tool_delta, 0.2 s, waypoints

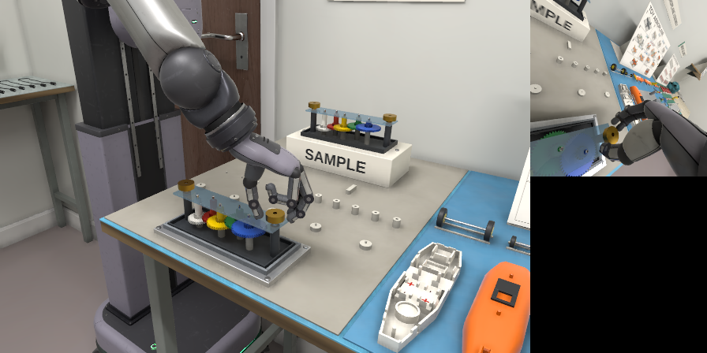R 14 262 486, 0 100 0, 100 0 -4, 30, tips 13 18 105, 20 60 105, 5 60 105, -8 34 55. Base. Camera 342, 0 40 92, 100 0 0

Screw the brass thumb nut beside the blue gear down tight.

R501500500500501486499t500500500i500500500m500499500r500500499 B500500500
